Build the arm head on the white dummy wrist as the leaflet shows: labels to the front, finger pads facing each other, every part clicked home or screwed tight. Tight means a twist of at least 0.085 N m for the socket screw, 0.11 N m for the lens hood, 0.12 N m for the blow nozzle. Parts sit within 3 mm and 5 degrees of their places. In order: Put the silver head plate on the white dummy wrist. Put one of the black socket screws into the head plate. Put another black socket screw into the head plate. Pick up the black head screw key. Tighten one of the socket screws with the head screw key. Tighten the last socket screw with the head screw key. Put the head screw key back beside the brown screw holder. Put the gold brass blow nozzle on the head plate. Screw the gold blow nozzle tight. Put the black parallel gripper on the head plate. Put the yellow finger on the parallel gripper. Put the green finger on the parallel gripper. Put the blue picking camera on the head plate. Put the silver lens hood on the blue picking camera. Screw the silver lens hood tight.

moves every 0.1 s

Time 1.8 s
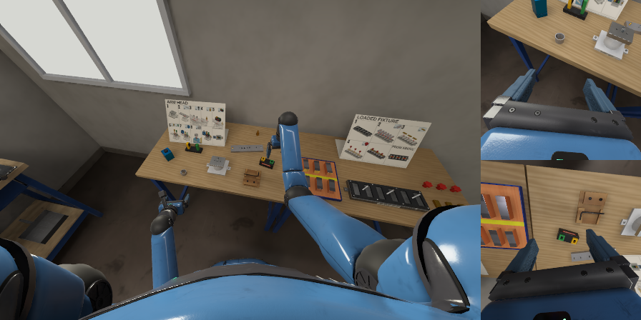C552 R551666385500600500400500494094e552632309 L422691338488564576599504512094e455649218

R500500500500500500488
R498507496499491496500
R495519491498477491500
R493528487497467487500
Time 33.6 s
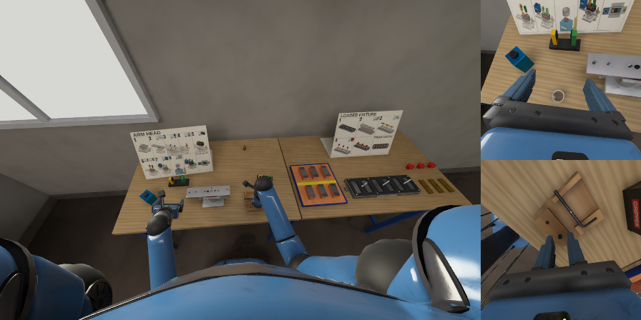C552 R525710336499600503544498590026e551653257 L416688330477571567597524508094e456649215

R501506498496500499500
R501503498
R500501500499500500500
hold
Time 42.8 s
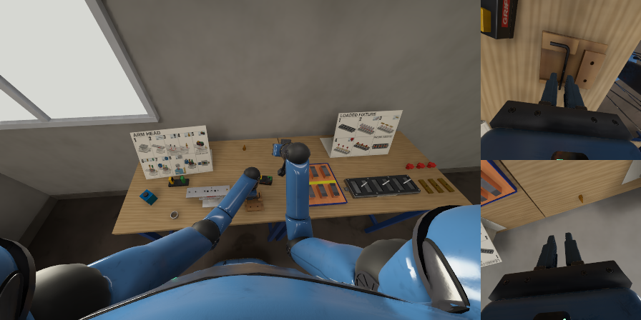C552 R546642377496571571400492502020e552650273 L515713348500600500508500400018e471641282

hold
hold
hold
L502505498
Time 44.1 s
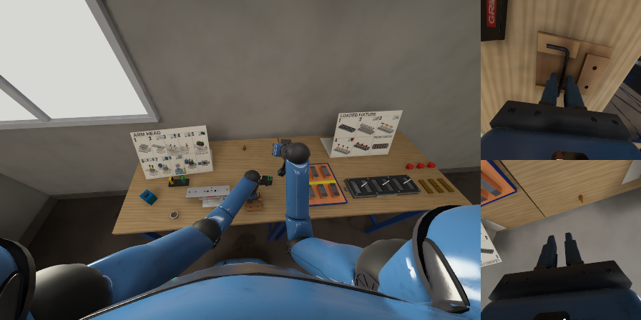C552 R546642377496571571400492502020e552650273 L515718347500600500508499400018e472640283

hold
hold
hold
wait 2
R490508488497496504504 L500493499
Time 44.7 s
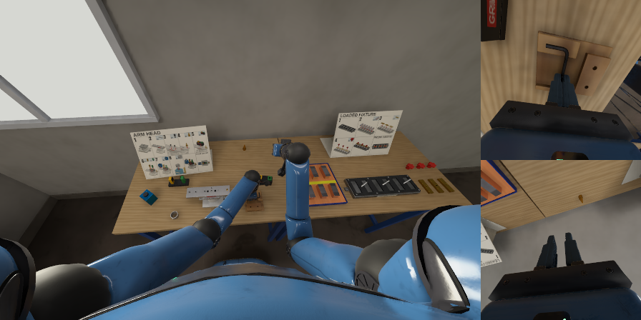C552 R545643377495571570400491501020e552650273 L515718347500600499508499400004e472640283

R479516476493491507500 L499485499501500499500
R472520467491489509500 L494478495502500496500
R469522463490488511500 L487474490504501491500
R468523462490488512500 L478475484506502484500
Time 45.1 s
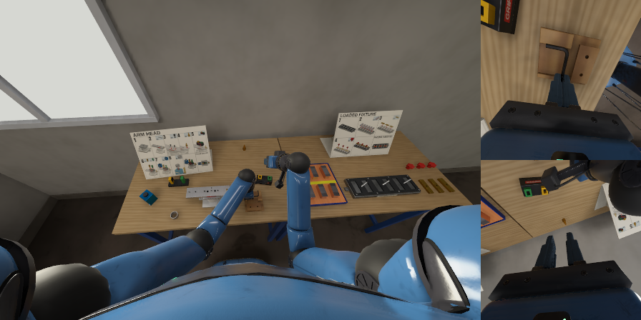C552 R533652362473577557404476487024e552652264 L511708344510599504507504400004e466645275

R468523462490489512500 L472477479508503479500
R467523462489489513500 L469477477509503477500
R467522461488489513500 L469476477509503477500
R469523461488489513500 L470475476509503477500
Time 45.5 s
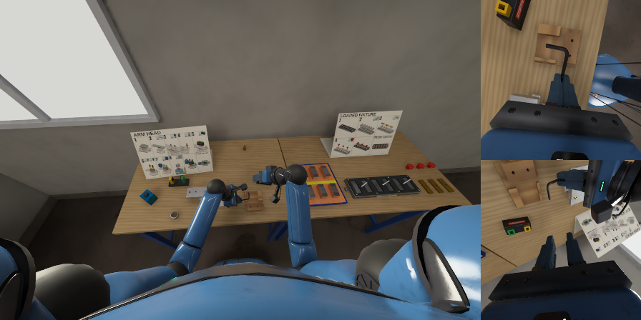C552 R519662346450578538413456478024e554653254 L499698335543589516506515401004e450653253

R469523462489490513500 L471475477509503477500
R469522462489491514500 L475478481509502480500
R471521463489491514500 L480483485507502484500
R477517469491493511500 L488490491504501491500
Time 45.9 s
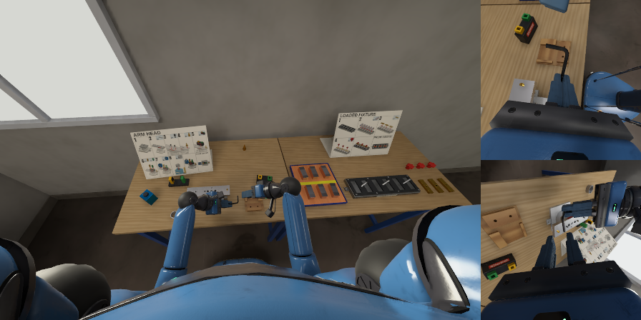C552 R506672330432571518427436476024e554653244 L488689327566571523508524403004e446653235

R483512478493495508500
R489507487495497505500 L500500501500500499500
R494504494
R498501498499500501500
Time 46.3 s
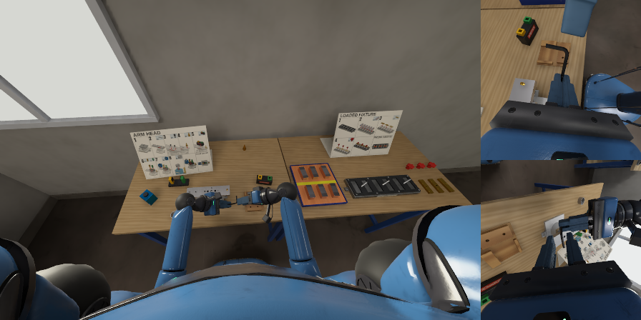C552 R501675324427567512432430477024e555653240 L488689327567570523508524403004e446653233

R499500499
R500500499 L500500499
hold
hold
hold
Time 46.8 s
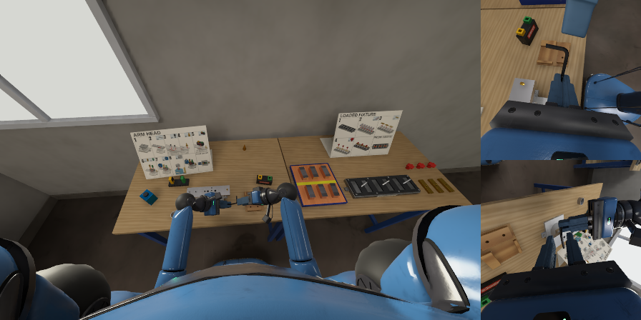C552 R501675324427567512432430478024e555653240 L488689327567570523508524403004e446653233

hold
R492506501500499500500
R484513502501498500500
R482515502
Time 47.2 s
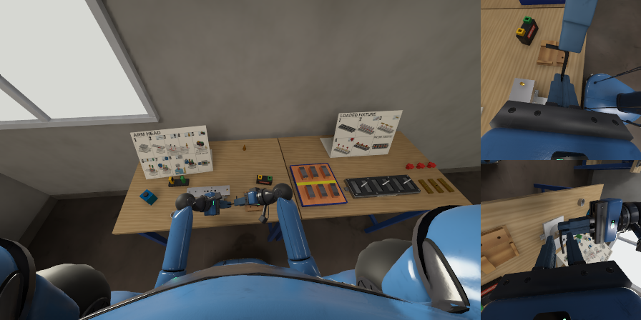C552 R497678325426567511433430476024e555653241 L488689327567570523508524403004e446653233

R485513502
R492508501
hold
hold
R500499500500500500476
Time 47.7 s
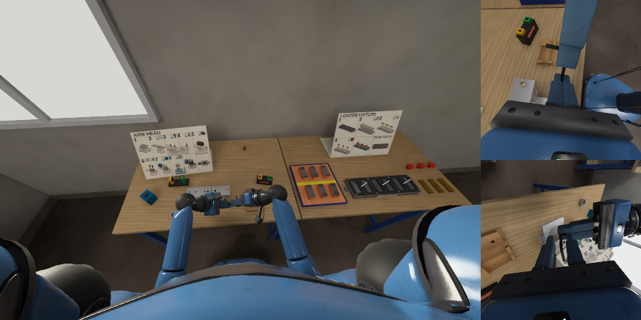C552 R494681325426567511433430476024e556653242 L488689327567570523508524403004e446653233

R500500500
hold
hold
hold
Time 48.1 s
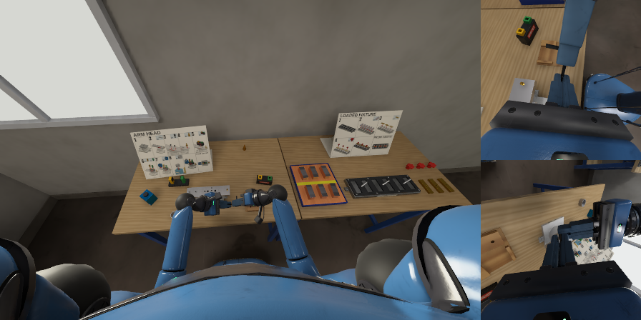C552 R494681325426567511433430476005e556653242 L488689327567570523508524403004e446653233

hold
hold
hold
L500500500500500500518
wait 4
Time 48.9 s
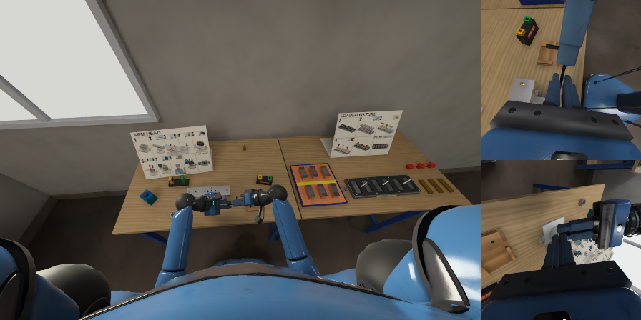C552 R494682325426567511433430476004e556653242 L488689327567570523508524403017e446653233

hold
L497496499
L491491497
R495497502505493497500 L486486494
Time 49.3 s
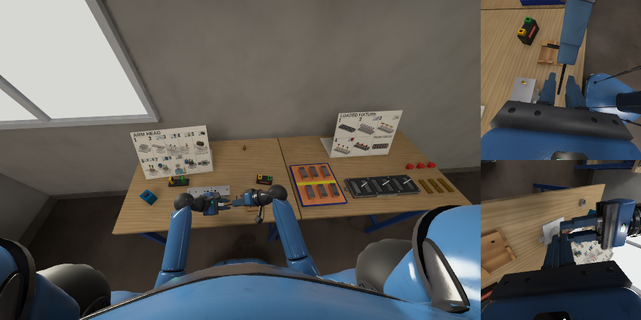C552 R494681325426567511433430476004e556653242 L486687326567570523508524403022e446653233

R487492507513480491500 L483482493
R481489511518470486500 L479483495500498501500
R479488513520466485500 L472487498501495503500
R478487514521465486500 L463494502502491506500
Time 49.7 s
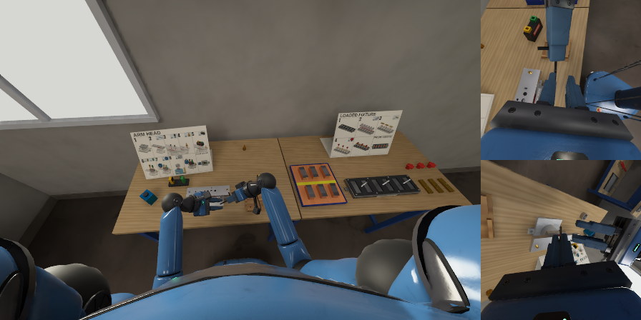C552 R486678330437578501440453435004e551653257 L476680324565571526511525404022e447653231

R478487514520464487500 L455501505503486509500
R478488513519463486500 L450505506504483511500
R477490514519463487500 L448506507505482512500
R477494515517462487500 L447506507505483512500
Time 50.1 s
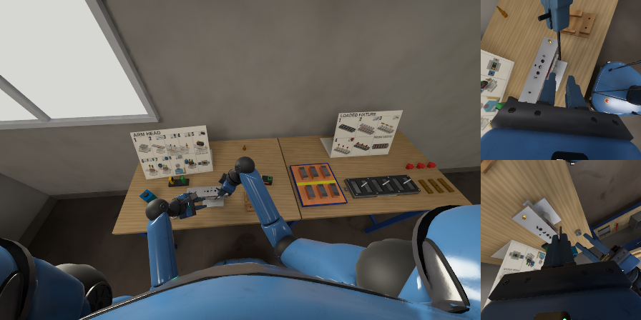C552 R477673336455589496481486403004e540649274 L455681327545578544529534410022e451652226

R478497516516461487500 L447506507504483513500
R478499517515461488500 L446506507504483513500
R478502516513460488500 L446506506504484514500
R478504515511459488500 L446506506504485514500
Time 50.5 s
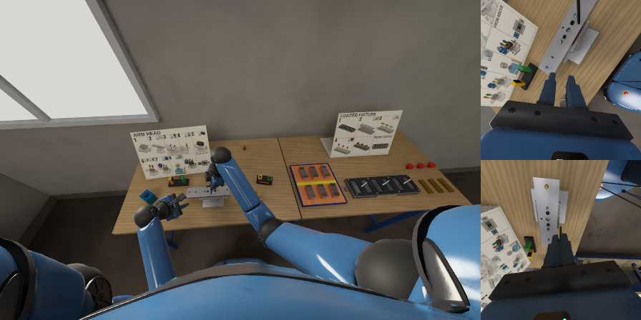C552 R467673343477597496539505408004e526642285 L432684329518580557542546421022e454651225

R478504515510459487500 L447505505503485514500
R481503514508463488500 L446504505503486515500
R484503512505469491500 L446504505503486515500
R489502508503478494500 L447505504503487515500
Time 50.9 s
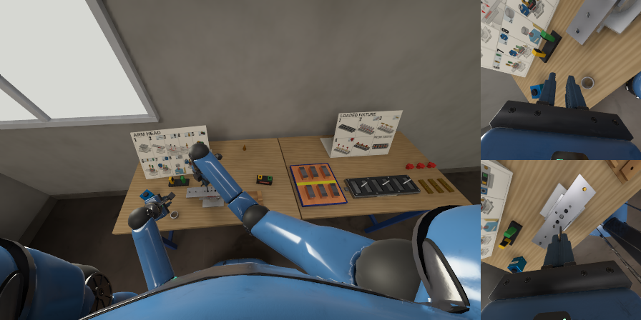C552 R459675349496600499583503444004e514632293 L409686332489578561546558433022e455652228

R494501505502487496500 L448504504502488516500
R498500502501494498500 L453502504501489515500
R499500501500497499500 L460502503501491512500
L473501502501494508500
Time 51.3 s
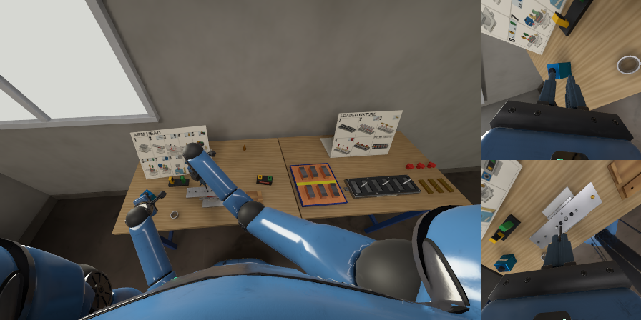C552 R457675350500600500589500455004e511630294 L388687333465572559543569442022e453653232

L488501501
L497500500500499502500
hold
L501499500
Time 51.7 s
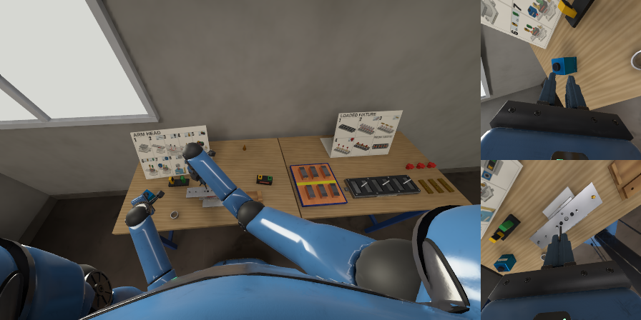C552 R456675351500600500590500456004e511630294 L385688334460571558542571443022e453653233

hold
hold
hold
R500505500500506500500
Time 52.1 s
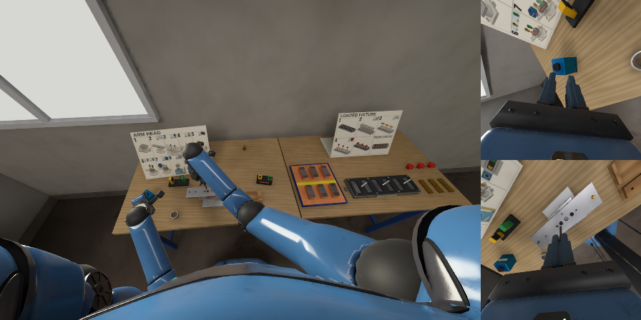C552 R456675351500600500589500454004e511630294 L385687334460571558542571443022e453653233

R501511500500512500500
R502513500500514500500
R501512500501513500500
R501508500501508500500
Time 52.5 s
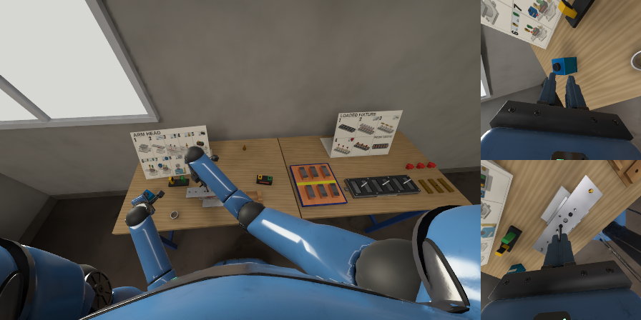C552 R457681351501600500579500438004e512630293 L385687334460571558542571443022e453653233

R500504500
R500504500
R500505500
R500505500
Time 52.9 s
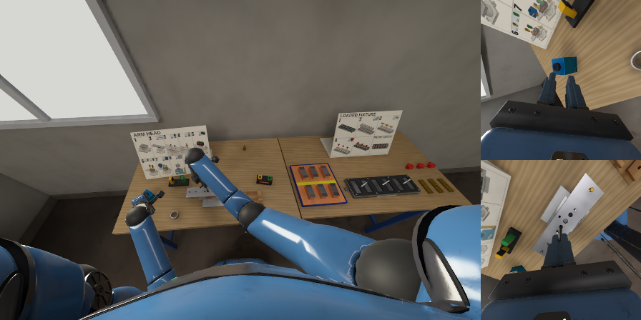C552 R457682351500600500578500438004e512631293 L385687334460571558542571443022e453653233

hold
hold
hold
R500502500500523500500
R500502501500547500500
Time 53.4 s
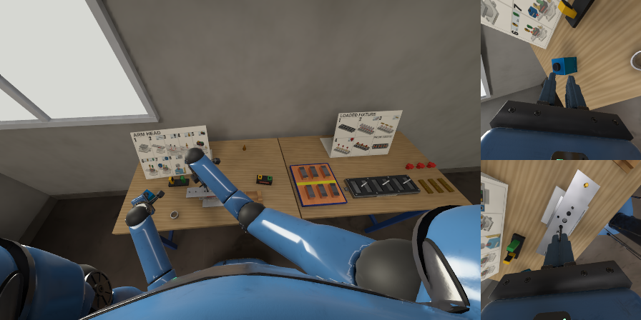C552 R457682351500600501569500428004e512631293 L385687334460571558542571443022e453653233

R500502501500555500500
R500502501500556501500
R500502500501557501500
R500502501501556500500
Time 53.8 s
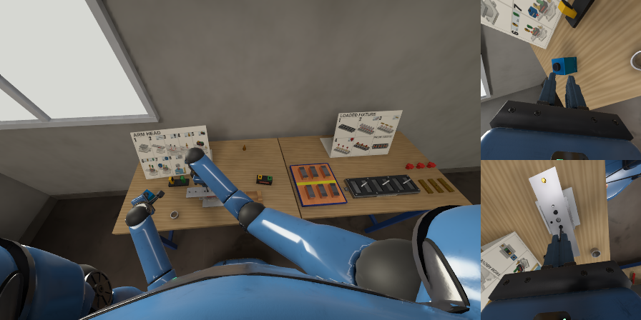C552 R457682351500600500492500400004e512631294 L385687334460571558542571443022e453653233

R500502501500556500500
R500502501500556500500
R500502501501557500500
R500502501501557501500
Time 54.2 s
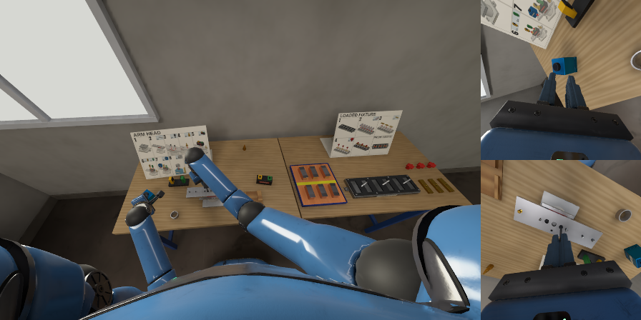C552 R457682351501600500420501440004e511630294 L385687334460571558542571443022e453653233

R500502501501556501500
R501502501501556500500
R501502501501556500500
R501502501501556500500
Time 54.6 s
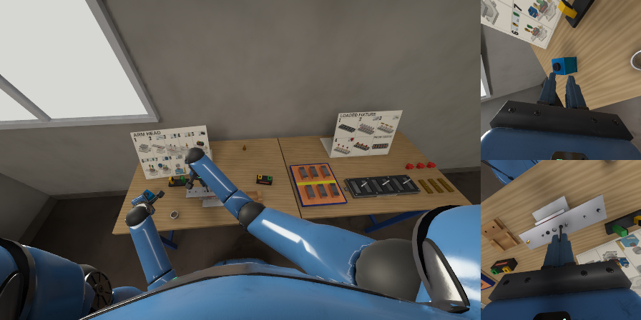C552 R457682351500600500405500530004e512630294 L385687334460571558542571443022e453653233

R501502501500557500500
R501502501500557500500
R501502500501556500500
R501502500501556500500
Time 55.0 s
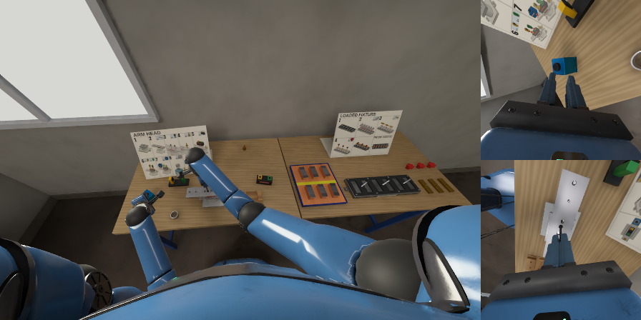C552 R457682351500600500450500586004e512630294 L385687334460571558542571443022e453653233

R501502500501556500500
R501502500500557500500
R500502500500557500500
R500501500500552500500
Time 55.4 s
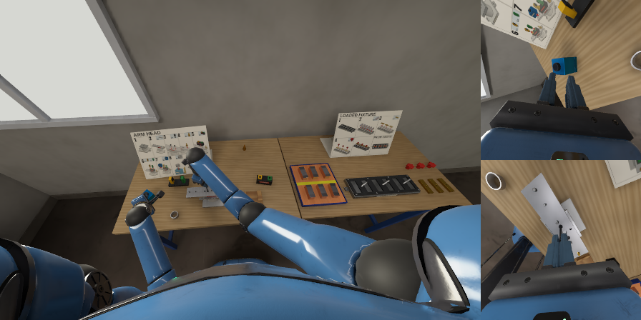C552 R457682351500600500541500591004e512631294 L385687334460571558542571443022e453653233

R500498500501532500500
R500494500501508500500
R500493501500479500500
R500496501500455500500
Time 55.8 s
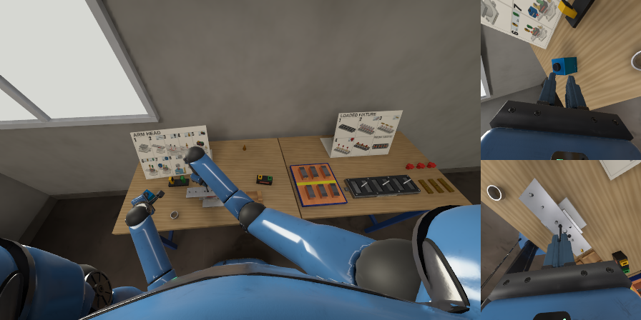C552 R457681351500600500545500589004e512631293 L385687334460571558542571443022e453653233

R500500500500445499500
R500500500500443500500
R500499500500444500500
R500500500500444500500
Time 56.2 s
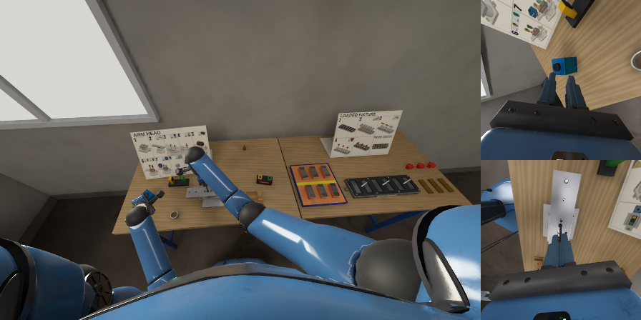C552 R457681351500600501453500588004e512631293 L385687334460571558542571443022e453653233

R500500500500443500500
R500500500500443500500
R500500500500444500500
R500500500500443499500
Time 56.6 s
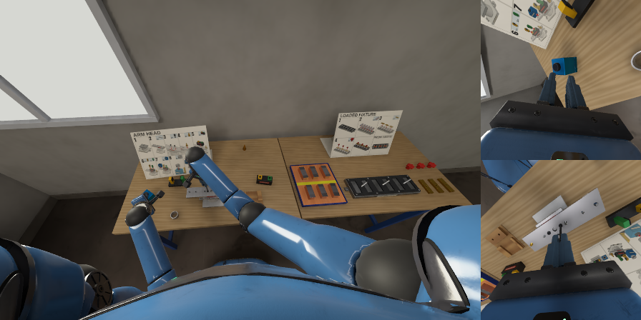C552 R457681351500600501402500522004e512631293 L385687334460571558542571443022e453653233

R500499500500443499500
R499499500499443500500
R499499500499444500500
R500500499500444500500
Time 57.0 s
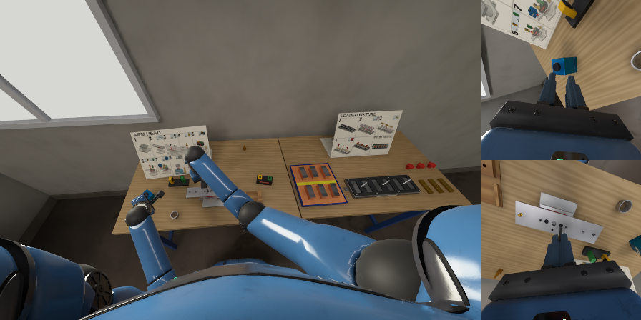C552 R457680351500600500420500441004e512630294 L385687334460571558542571443022e453653233

R500500499500443500500
R500500499500443500500
R500499499500443500500
R500500499500443500500
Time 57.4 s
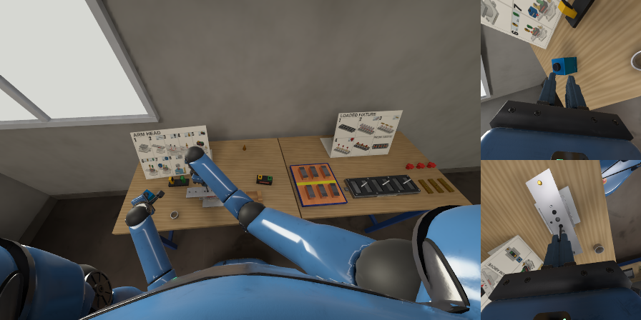C552 R457681351500600500482500402004e512630293 L385687334460571558542571443022e453653233

R500500500500443500500
R501500500500444500500
R501499500500444500500
R501499499500443500500
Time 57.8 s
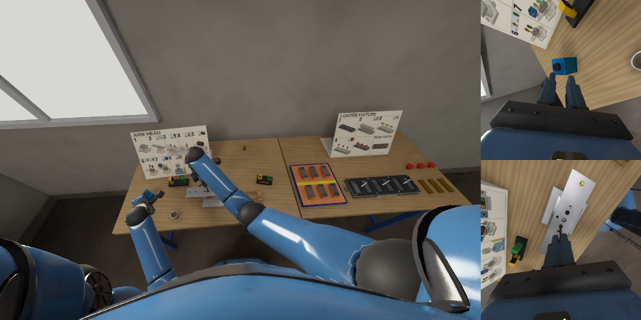C552 R457681351500600500571500429004e512630293 L385687334460571558542571443022e453653233

R500500500500443500500
R500500500500446500500
R500500500500460500500
R500502500500477500500
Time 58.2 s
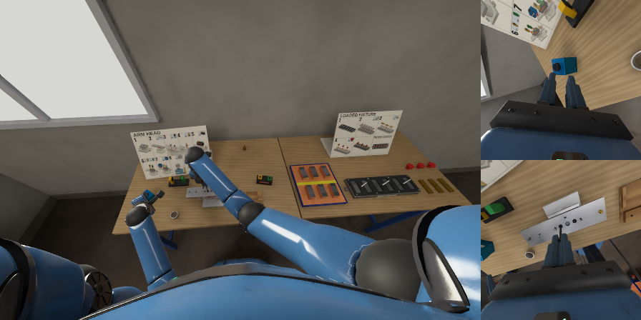C552 R457681351500600500600500490004e512630293 L385687334460571558542571443022e453653233

R500505500500490500500
R501506499
R501505499
R501506499500500500500
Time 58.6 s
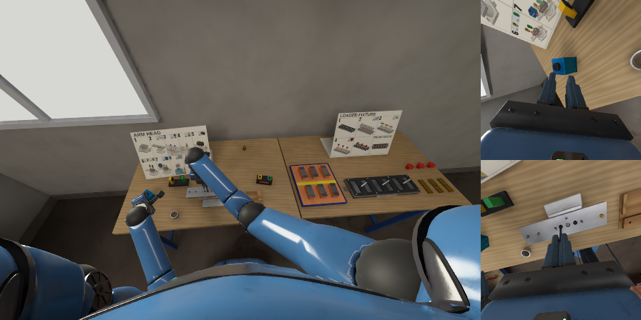C552 R457681351500600501600500496004e512631294 L385687334460571558542571443022e453653234

hold
hold
R501497500
R501489500
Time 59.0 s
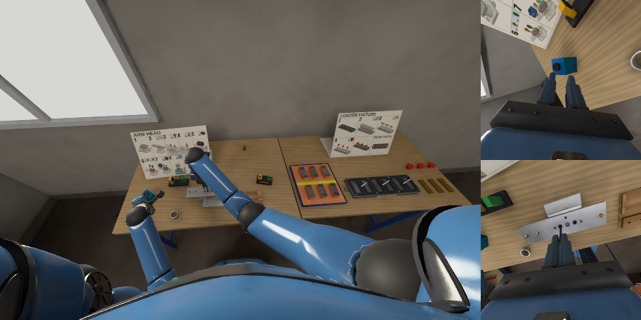C552 R457680351500600500600500496004e512631293 L385687334460571558542571443022e453653233

R500485501
R500487499
R500491499
R500494499
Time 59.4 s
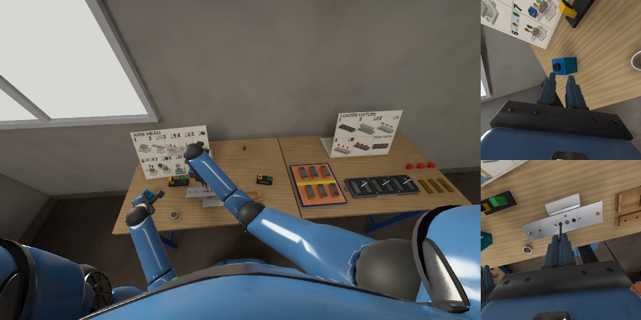C552 R457676351500600500600500496004e512630294 L385687334460571558542571443022e453653233

R500497500
hold
hold
hold
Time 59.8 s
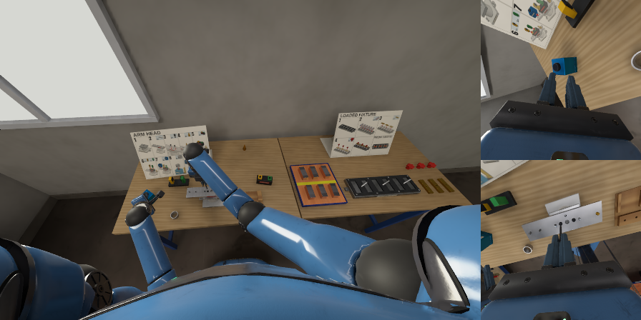C552 R457675351500600500600500496004e512630294 L385687334460571558542571443022e453653233

hold
hold
hold
R500505500500498500500
R500510499500495500500
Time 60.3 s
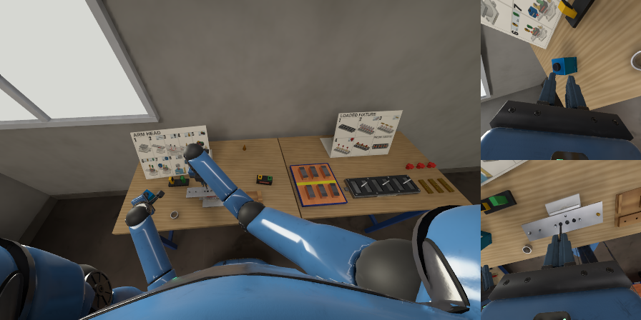C552 R457677351500600500600500498004e511630294 L385687334460571558542571443022e453653233

R500512499499495500500
R500511499499496500500
R500507500500497500500
R500504500
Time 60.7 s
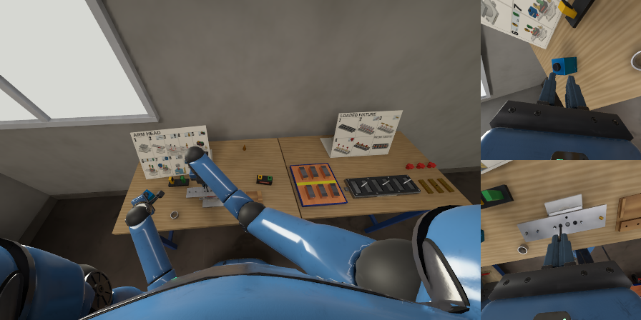C552 R457681350500600499600500503004e512630293 L385687334460571558542571443022e453653233

R500504500
R500506499
R500505499
R500502500
hold
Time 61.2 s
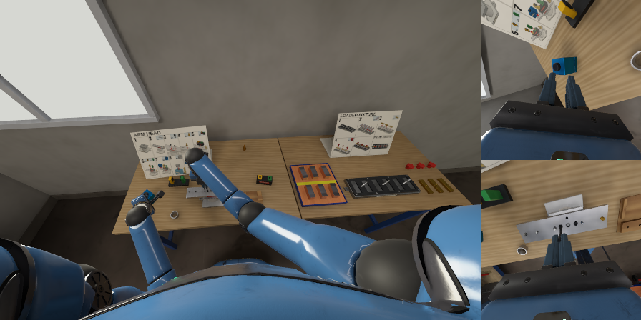C552 R457682351500600500600500504004e512630294 L385687334460571558542571443022e453653233

hold
R500502500500525500500
R500502500500549500500
R500502500500558500500
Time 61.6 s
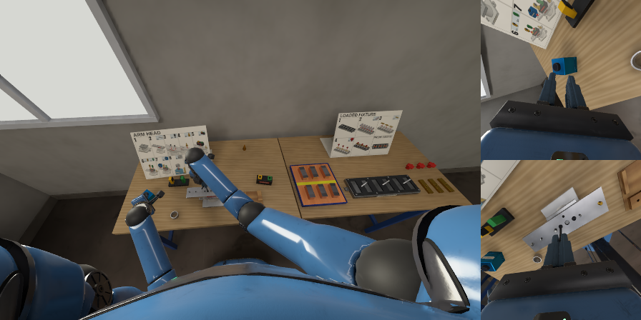C552 R457682351500600499591500458004e512630294 L385687334460571558542571443022e453653233

R500502500500559500500
R500502500500559500500
R500502500500558500500
R500502500500558500500
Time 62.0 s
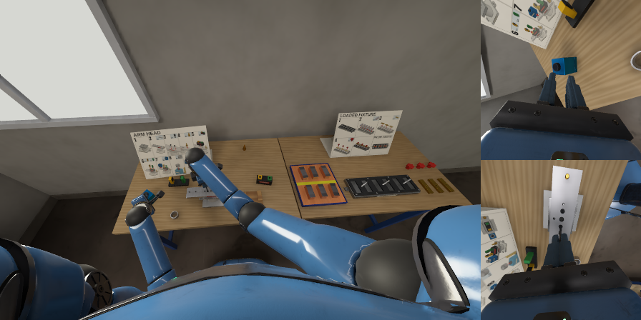C552 R457682351500600500526500403004e512631293 L385687334460571558542571443022e453653233

R500502500500559500500
R501502500501559500500
R501502500501559500500
R500502500500559501500
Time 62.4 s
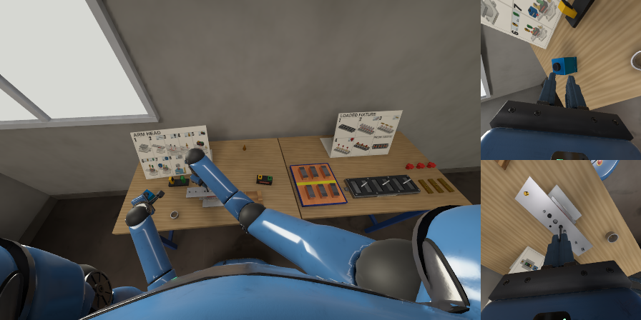C552 R457682351500600501451501413004e512631293 L385687334460571558542571443022e453653233

R500502500500559500500
R500502500500559500500
R501502500500559500500
R501502500500559501500
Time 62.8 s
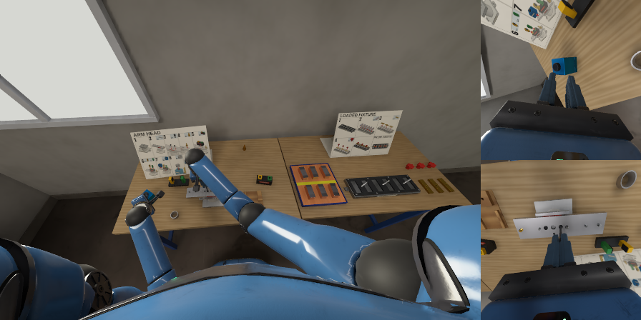C552 R457682351500600501400500493004e512631293 L385687334460571558542571443022e453653233

R501502500500559500500
R500502500500559500500
R501502500500559500500
R501502500500558500500
